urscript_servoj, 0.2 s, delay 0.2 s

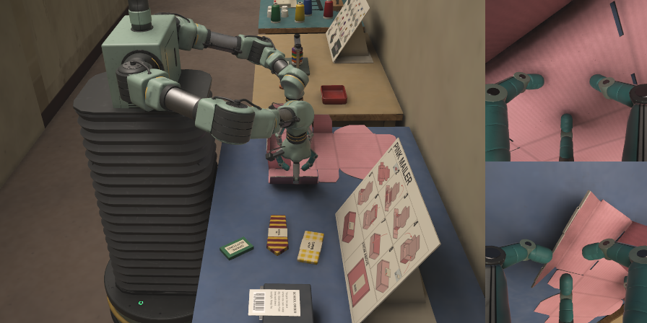R joints 91 43 -110 102 -107 72 127, 489 -188 59, 1 21 -98, 1 98 21, 42, tips 0 -27 128, 26 15 132, -26 15 133. L joints 69 23 -83 93 -144 108 125, 491 74 15, 1 -1 -100, 0 100 -1, 68, tips 0 42 144, 36 -19 144, -38 -21 144. Torso joints 344. Base. Camera 434 -1546 980, -7 84 -54, 100 6 -4
servoj([1.5851, 0.7473, -1.9120, 1.7734, -1.8652, 1.2540, 2.2222]) # right
rq_move(179) # right
set_thumb([0.000, -0.027, 0.128]) # right
set_index([0.026, 0.015, 0.132]) # right
set_middle([-0.026, 0.015, 0.133]) # right
servoj([1.1958, 0.3931, -1.4500, 1.6260, -2.5212, 1.8836, 2.1815]) # left
rq_move(132) # left
set_thumb([0.000, 0.042, 0.144]) # left
set_index([0.036, -0.019, 0.144]) # left
set_middle([-0.038, -0.021, 0.144]) # left
set_torso([0.344])
set_base([0.000, 0.000, 0.0000])

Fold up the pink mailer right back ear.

servoj([1.6435, 0.5261, -1.9671, 1.7543, -1.9592, 1.3937, 2.3866]) # right
rq_move(190) # right
set_thumb([0.000, -0.018, 0.129]) # right
set_index([0.026, 0.016, 0.132]) # right
set_middle([-0.026, 0.015, 0.132]) # right
servoj([1.1714, 0.3823, -1.4562, 1.6063, -2.5304, 1.8632, 2.1864]) # left
rq_move(127) # left
set_thumb([0.000, 0.038, 0.144]) # left
set_index([0.035, -0.028, 0.146]) # left
set_middle([-0.040, -0.027, 0.146]) # left
set_torso([0.343])
set_base([0.000, 0.000, 0.0020])
